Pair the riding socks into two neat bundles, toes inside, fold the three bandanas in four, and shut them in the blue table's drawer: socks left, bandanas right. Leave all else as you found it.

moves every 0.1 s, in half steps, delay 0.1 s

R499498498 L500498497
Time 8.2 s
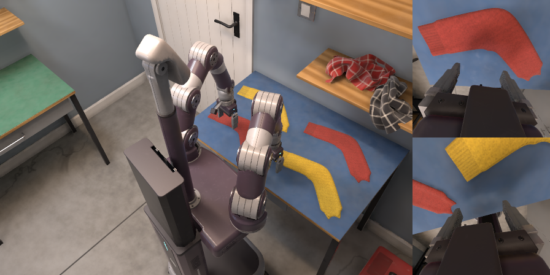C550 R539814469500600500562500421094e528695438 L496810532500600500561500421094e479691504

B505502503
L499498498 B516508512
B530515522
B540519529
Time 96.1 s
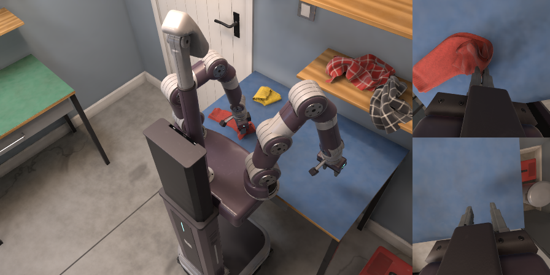C550 R596794444522595522571500429040e554677425 L513821526511598515529511405007e485699504

L490472531497480483500
L487478530497480483495
L485484530497480483500
L483488531497478483500
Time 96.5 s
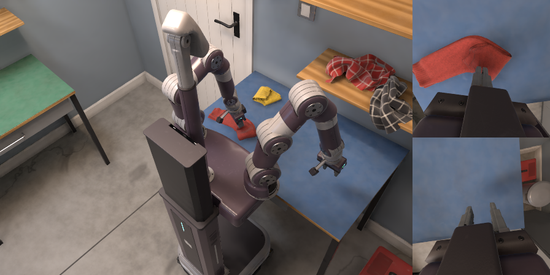C550 R597794444522595522571500429040e554677425 L511816532522596515544504410000e482694509

L502502492500506504500
hold
L506500490503506505500
hold
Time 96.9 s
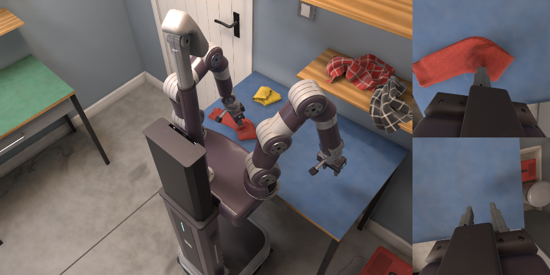C550 R596794444522595522571500429040e554677425 L511816532522597514543504410000e483694509

L497500499
L500500496500502500514
L505500485500506504508
L511500475502512511510
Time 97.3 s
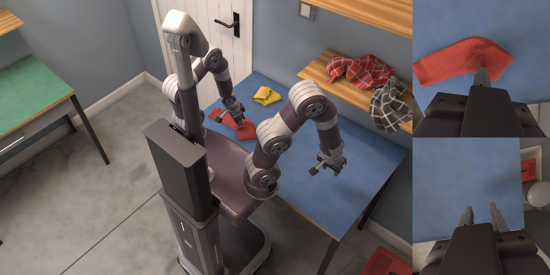C550 R596794444522595522571500429040e554677425 L512816532521597515542505410013e482695507

L515502466504518514500
L517504462503522517513
L514506464504522519500
L513510470504522519512
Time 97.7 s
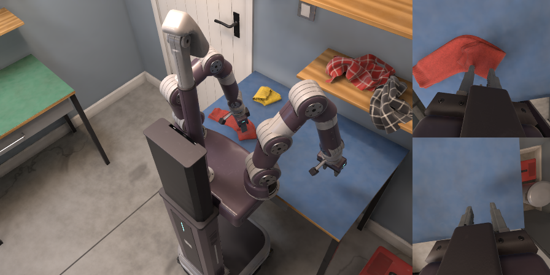C550 R596794444522595522571500429040e554677425 L515816525512598515529511405032e485697501

L508512477504524519500
L503514485503522517506
L502516492501516513500
L500518496501510509500
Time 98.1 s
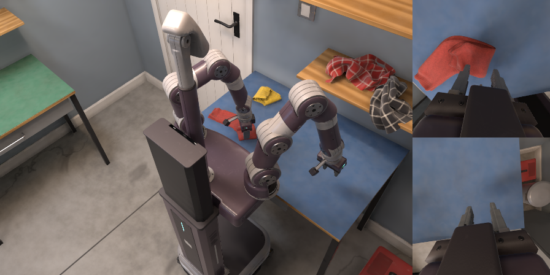C550 R597794444522595522571500429040e554677425 L517819520501599517511517402050e492700499

L497524499
L497526499
L497520499
L498512501
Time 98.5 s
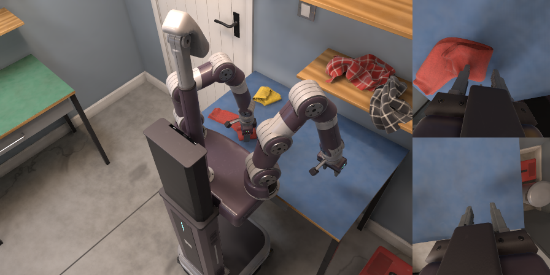C550 R597794444522595522571500429040e554677425 L517825520498599517508517402050e494704500

L498506501
hold
hold
hold
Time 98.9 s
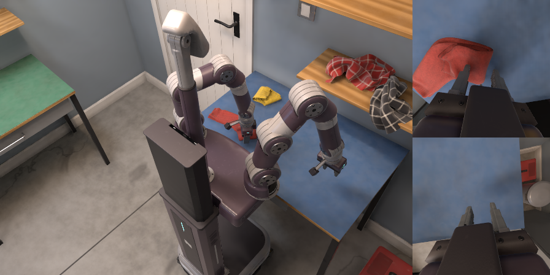C550 R597794444522595522571500429040e554677425 L517826520499599517508517402050e494705500

L498500501
L498504501
L498506501
L498504501
L498504501
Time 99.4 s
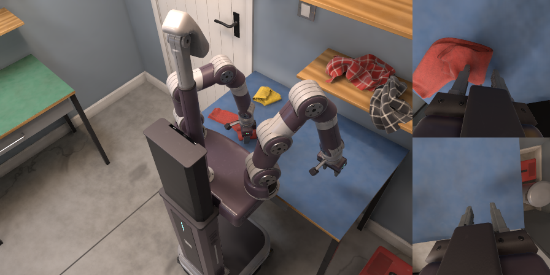C550 R597794444522595522571500429040e554677425 L517827520499599517508517402050e495706500

L498506501
L498506501
L498506501
hold
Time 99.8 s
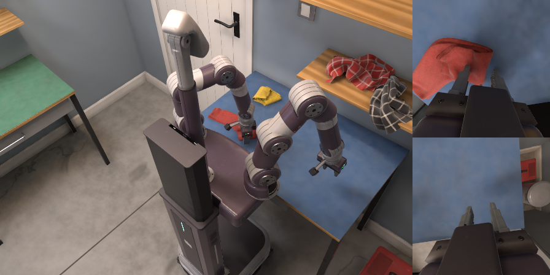C550 R596794444522595522571500429040e554677425 L517828520499599517508517402050e495706501

hold
hold
L498504501500500500492
L499504503
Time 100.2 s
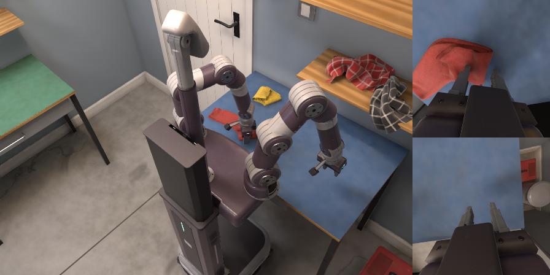C550 R596794444522595522571500429040e554677425 L517828520499599517508517402048e495706501

L500504507502500499491
L499504510
L499504510500502500490
L497504511
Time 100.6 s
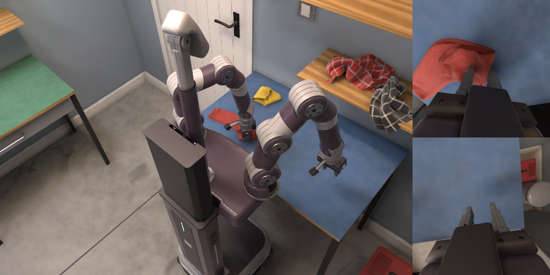C550 R596794444522595522571500429040e554677425 L517828522499598517508517402025e495707502

L498506508500500500490
L499506510500500500490
L498506508500500500493
L499506510
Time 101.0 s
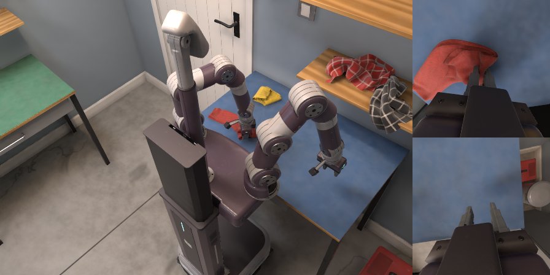C550 R596794444522595522571500429040e554677425 L517828523499598518508518402009e495707502

L499506510
L498506513
L498506517
L500504516
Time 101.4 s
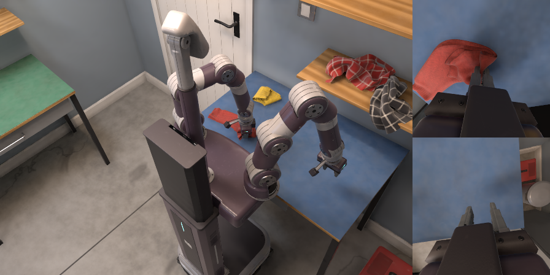C550 R596794443522595522571500429040e554677425 L517828524499599517508517402008e495707504

hold
L502504511
L502502511
hold
hold
